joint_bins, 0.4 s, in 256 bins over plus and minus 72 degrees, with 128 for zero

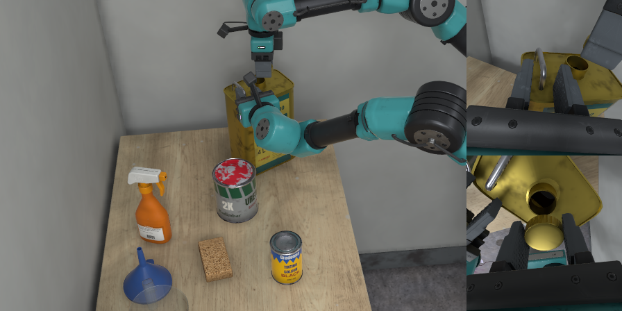R joints -16 42 55 -20 88 -162, 733 -203 303, 1 0 -100, -1 -100 0, 42. L joints -20 48 89 -69 -43 -145, 774 -132 270, 42 -90 -6, -91 -43 0, 28. Camera 612 1256 1259, 11 -75 -65, -99 -9 -8

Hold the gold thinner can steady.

128 128 128 128 128 128 87 127 130 125 128 129 129 75
